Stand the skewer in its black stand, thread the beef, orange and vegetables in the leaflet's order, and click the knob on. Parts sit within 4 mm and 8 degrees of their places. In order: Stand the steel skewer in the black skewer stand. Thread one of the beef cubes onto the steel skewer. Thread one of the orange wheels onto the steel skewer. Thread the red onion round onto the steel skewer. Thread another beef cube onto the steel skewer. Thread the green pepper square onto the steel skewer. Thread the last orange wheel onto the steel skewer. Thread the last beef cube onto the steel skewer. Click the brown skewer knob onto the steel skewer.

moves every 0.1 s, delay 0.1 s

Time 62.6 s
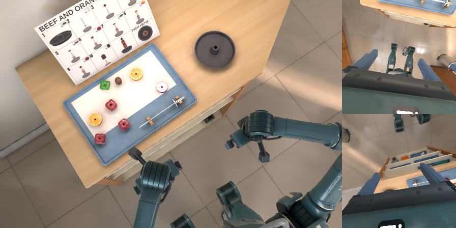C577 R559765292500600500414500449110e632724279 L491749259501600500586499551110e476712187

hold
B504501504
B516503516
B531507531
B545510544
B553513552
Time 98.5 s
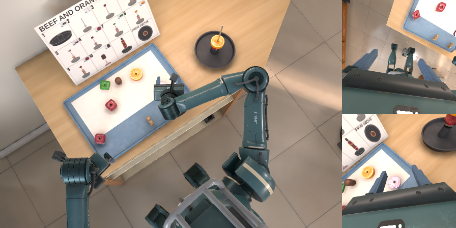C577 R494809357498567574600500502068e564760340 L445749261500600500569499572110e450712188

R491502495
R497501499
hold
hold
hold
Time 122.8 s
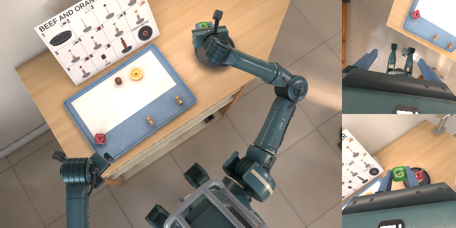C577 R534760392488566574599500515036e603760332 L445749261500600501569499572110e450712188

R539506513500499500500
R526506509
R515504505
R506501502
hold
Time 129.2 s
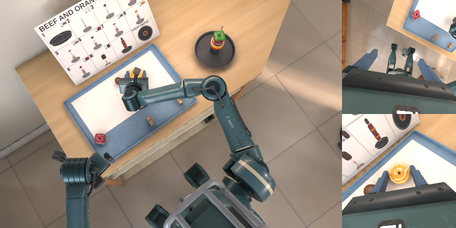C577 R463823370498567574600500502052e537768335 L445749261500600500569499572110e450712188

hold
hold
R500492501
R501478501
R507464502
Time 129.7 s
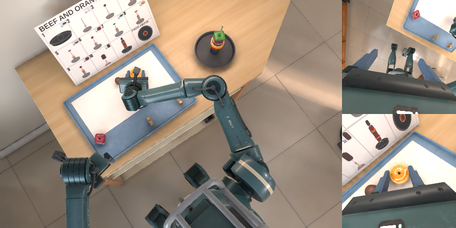C577 R463819370498567574600500502050e538767335 L445749261500600500569499572110e450712188

R516457505e520477503
R526457509e530476505
R536460512
R541463513
R542465514
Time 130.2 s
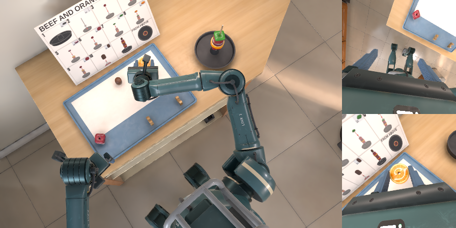C577 R478798375498567574600500502050e554756338 L445749261500600500569499572110e450712188

R542465514
R542465515
R543464515
R543465514501500500500
R543466514
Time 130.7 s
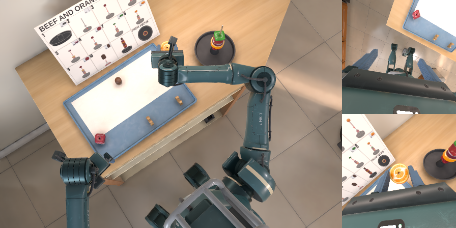C577 R501779382498567575600500503050e577753337 L445749261500600500569499572110e450712188

R544467515e535498493
R545468515e534499492
R546471515
R548475516
R550480517
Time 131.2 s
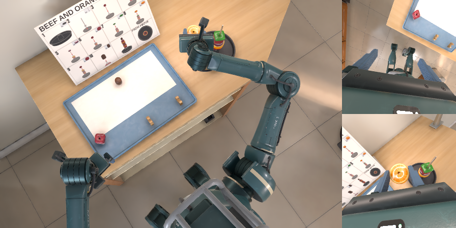C577 R525763390498566575600500503050e595755334 L445749261500600500569499572110e450712188

R549487517
R545497515
R535504512
R522506507
R510504503
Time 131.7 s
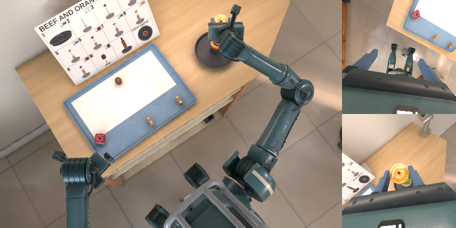C577 R546762396498566575600500503050e607763330 L445749261500600500569499572110e450712188

R503501501
hold
R500500500
hold
R500504500
R500509500
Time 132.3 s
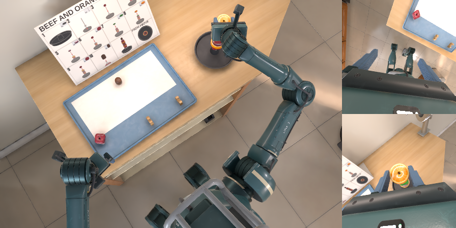C577 R546762397498566575600500503050e607764330 L445749261500600500569499572110e450712188

R500514500
R500515499
R500518500
R500523500499500500500
R500530500
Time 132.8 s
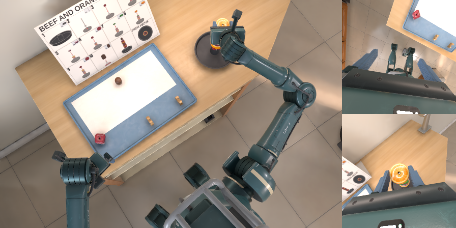C577 R546771397498567575600500502050e610768329 L445749261500600500569499572110e450712188

R500535500499500500500
R500532500
R500523500
R500512500
R500505499
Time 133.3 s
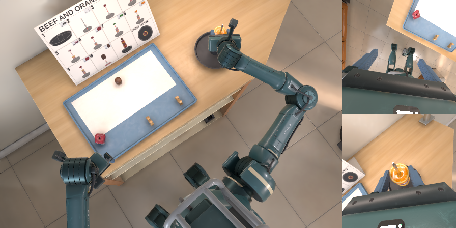C577 R546785397498567574600500502050e613772328 L445749261500600500569499572110e450712188

hold
hold
R500500500499500500500
hold
hold
R500499501500500500518
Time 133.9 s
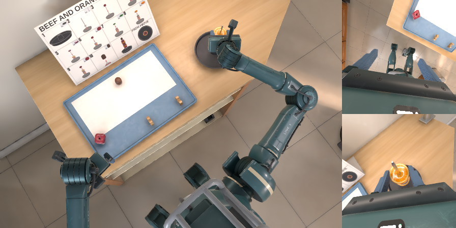C577 R546785397498568574600500502050e613772328 L445749261500600500569499572110e450712188

R500497500
R500492495
R500488487
R499489473500499500500
R495494461500498500500
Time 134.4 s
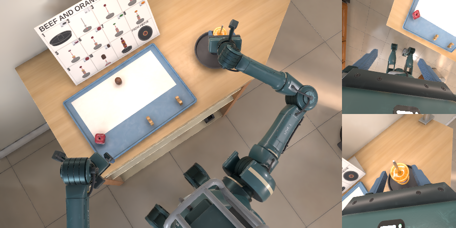C577 R546782393498568574600500502068e613772327 L445749261500600500569499572110e450712188

R482500457500493500500
R468505460500488500500
R458510464500485500500e492490504
R452512466499483500500
R450512467500482500500
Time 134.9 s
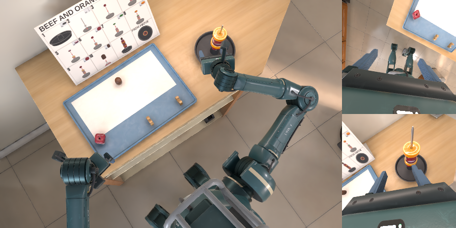C577 R532783373485567573598500521068e611769328 L445749261500600500569499572110e450712188

R450513467500481500500
R451513467500481500500
R451512466499482500500
R450512466499482500500e472484510
R450512466500481501500e470484508
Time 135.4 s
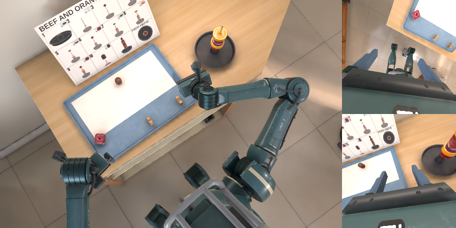C577 R506790355462567564586500551068e598762334 L445749261500600500569499572110e450712188

R451512467500481501500e468485507
R451512467500482500500
R451512466500482500500
R451512466500481501500
R452512466500481501500
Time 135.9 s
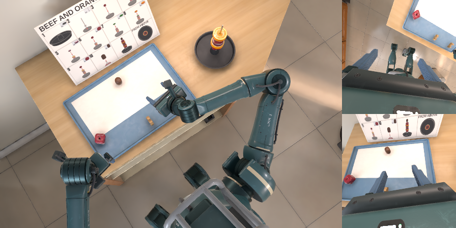C577 R479796337444567548565499576068e579756338 L445749261500600500569499572110e450712188

R452511466500482500500e460496502
R451511466500482500500e459496500
R451511466500481501500e459499498
R452512466500481501500e458503496
R453512466500482501500e458505494
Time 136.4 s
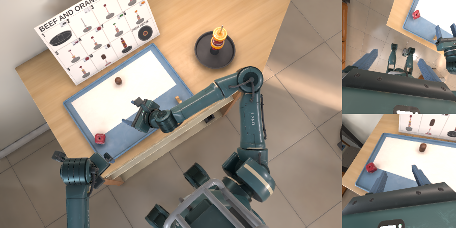C577 R454803319431567527536500593068e556756338 L445749261500600500569499572110e450712188

R452511466500482501500e458507492
R454510467500482501500e460507490
R461509472500484501500e465507489
R469507479500488500500
R481505488500493500500
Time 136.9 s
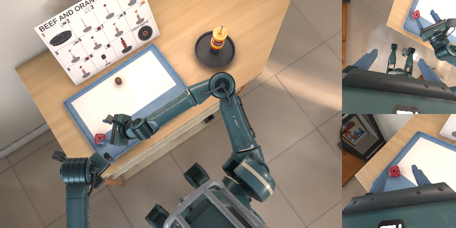C577 R431809302426567505506500600068e537759333 L445749261500600500569499572110e450712188

R490502494500496501500
hold
hold
hold
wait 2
R500510500500502500486
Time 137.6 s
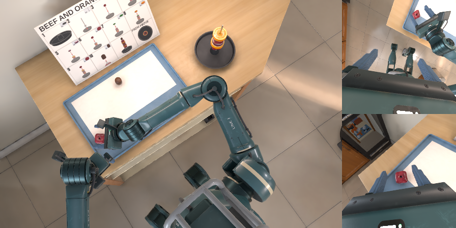C577 R427810300425567501501500600068e535760332 L445749261500600500569499572110e450712188

R500520500500503500500
R500525499
R500523500
R501519500e497508500
R500514500
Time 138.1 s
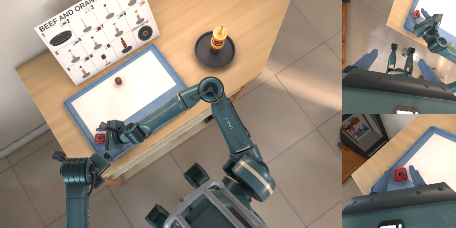C577 R427820300426567503504500600054e533766332 L445749261500600500569499572110e450712188

R500507500
hold
hold
hold
R500499500500500500477
hold
